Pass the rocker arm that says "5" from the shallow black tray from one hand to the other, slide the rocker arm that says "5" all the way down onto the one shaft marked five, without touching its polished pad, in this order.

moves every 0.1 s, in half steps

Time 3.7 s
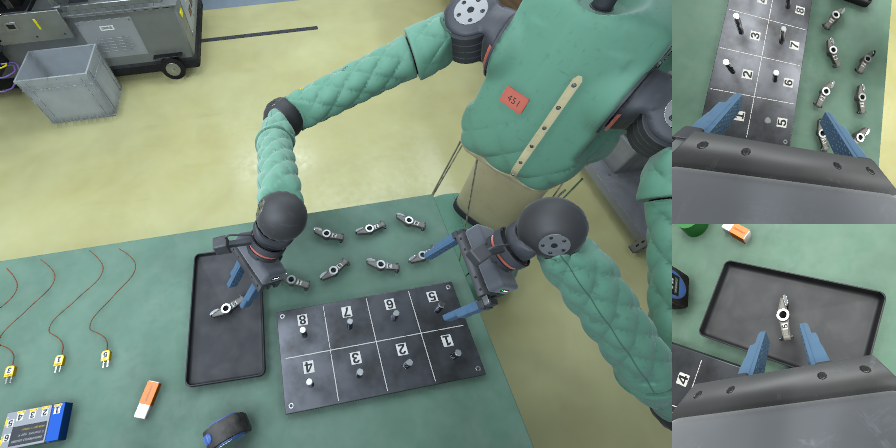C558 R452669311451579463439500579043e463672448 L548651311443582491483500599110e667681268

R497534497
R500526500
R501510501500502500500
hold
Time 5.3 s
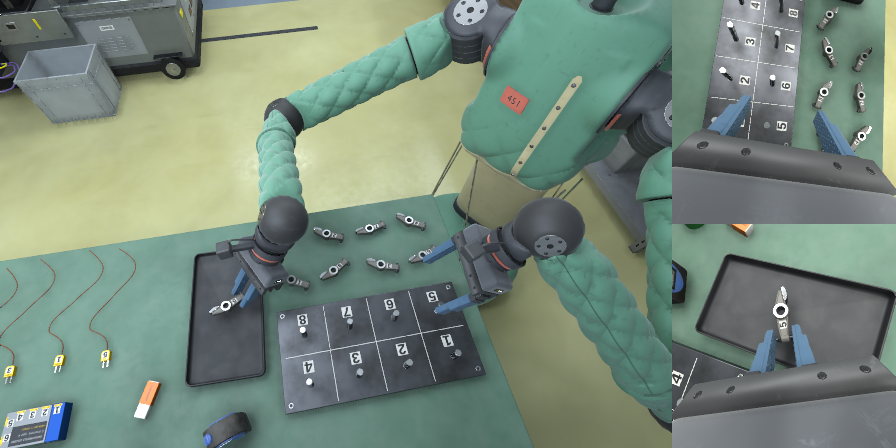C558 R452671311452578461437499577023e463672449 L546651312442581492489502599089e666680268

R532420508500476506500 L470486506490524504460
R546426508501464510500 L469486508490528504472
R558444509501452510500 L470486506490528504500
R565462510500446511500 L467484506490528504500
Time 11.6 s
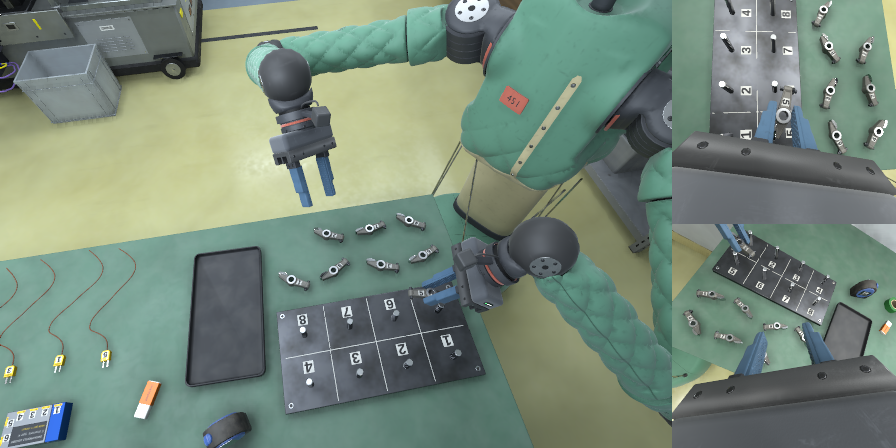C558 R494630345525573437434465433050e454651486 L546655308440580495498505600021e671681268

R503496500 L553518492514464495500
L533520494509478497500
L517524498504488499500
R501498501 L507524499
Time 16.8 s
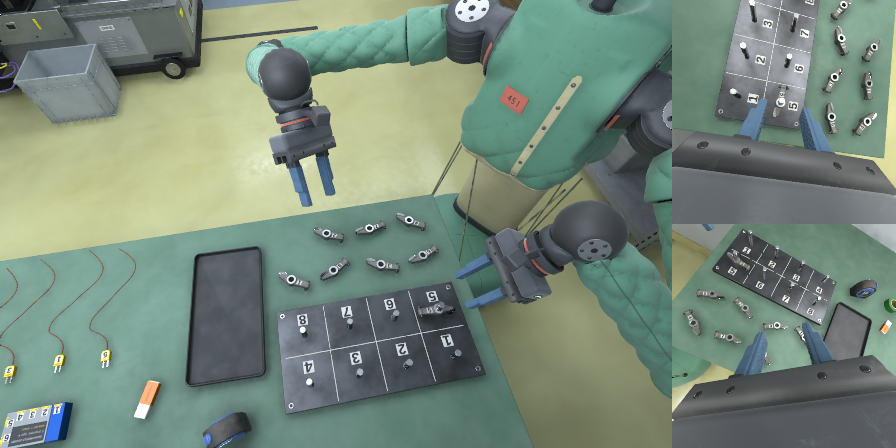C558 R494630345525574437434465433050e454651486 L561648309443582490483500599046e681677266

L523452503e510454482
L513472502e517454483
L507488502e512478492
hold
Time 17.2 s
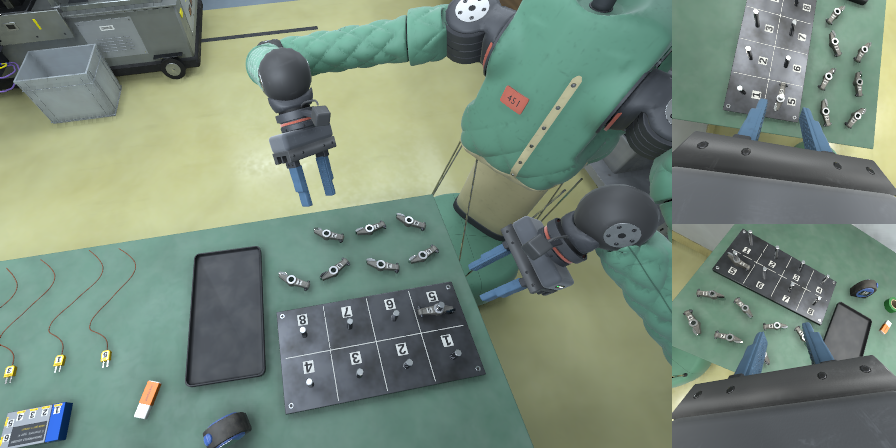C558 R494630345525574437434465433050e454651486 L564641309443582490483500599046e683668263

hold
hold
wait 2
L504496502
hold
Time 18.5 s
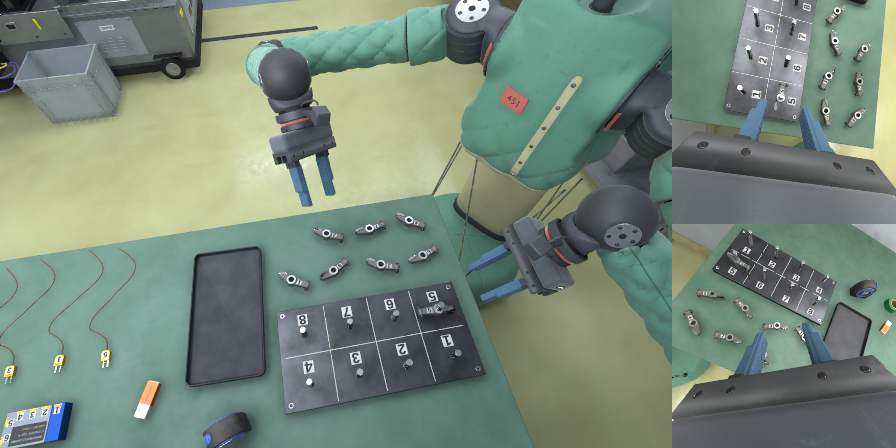C558 R494630345525574437434465433050e454651486 L564641309443582490483500599046e684668263

done
